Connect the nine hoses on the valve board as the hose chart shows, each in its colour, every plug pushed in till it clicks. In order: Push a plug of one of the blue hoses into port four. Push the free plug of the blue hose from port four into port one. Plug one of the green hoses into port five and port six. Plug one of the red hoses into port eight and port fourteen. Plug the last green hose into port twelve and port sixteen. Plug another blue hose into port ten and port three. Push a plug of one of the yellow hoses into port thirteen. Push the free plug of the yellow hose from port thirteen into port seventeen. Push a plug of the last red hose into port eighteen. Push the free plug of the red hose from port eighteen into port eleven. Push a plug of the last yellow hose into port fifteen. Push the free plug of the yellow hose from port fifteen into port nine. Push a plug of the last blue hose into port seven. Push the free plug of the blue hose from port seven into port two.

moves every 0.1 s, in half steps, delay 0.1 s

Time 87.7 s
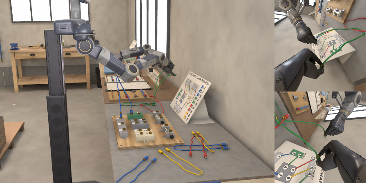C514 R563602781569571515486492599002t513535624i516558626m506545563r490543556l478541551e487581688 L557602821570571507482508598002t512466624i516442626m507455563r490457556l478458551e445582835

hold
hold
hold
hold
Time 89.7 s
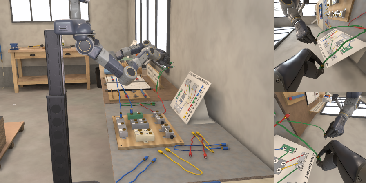C514 R556586780584554504500493600002t512534624i516558626m506545563r490543556l478541551e484585686 L559586818584554495500508600002t512466624i516442626m507455563r490457556l478458551e447580835

R471438494499516478500t504517494i501483493 L507436490499516478500
R471438494497516480500 L506436491497516480500
R471438494496518481500 L506436488497518480500
R470436497496516481500 L506438488497516480500
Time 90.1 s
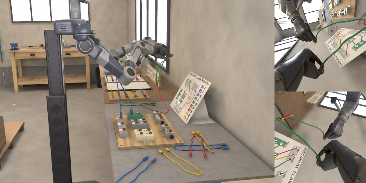C514 R550572779591541492512493599002t512534624i516558626m506545563r490543556l478541551e483586690 L561572817590540483514509599002t512466624i516442626m507455563r490457556l478458551e450576836

R470438497496516478500i502483494 L507438490496516478500
R472440496495518476500 L508438491495518479500
R472442496495518479500t505519494i503481493 L506440491495516479500
R475446496494514482500t504517494i503482493 L506446491494514482500
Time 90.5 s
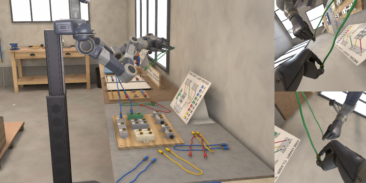C514 R545558778594525479524494597002t513535624i516559626m506545563r490543556l478541551e484584696 L564558814592525470529509595002t512466624i516442626m507455563r490457556l478458551e457570834

R482458496496510488500 L503460490497510490500
R488472494 L501472492499504496500
R492486496499502498500 L501484494
L498494497499500498500
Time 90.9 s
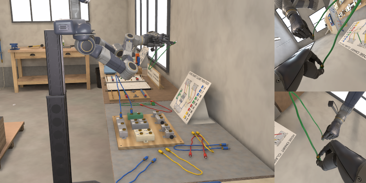C514 R542550777594518472529494595002t513535624i516558626m506545563r490543556l478541551e485580700 L565550813592518464535508593002t512466624i516442626m507455563r490457556l478458551e461565833

hold
hold
hold
hold
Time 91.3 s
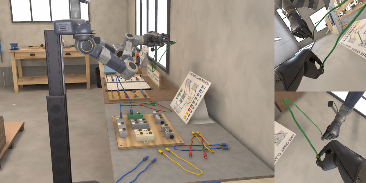C514 R541550777594517472529494595002t513534624i516558626m506545563r490543556l478541551e485580701 L565550813592517464535509593002t512466624i516442626m507455563r490457556l478458551e461565833

hold
L496500495
hold
hold
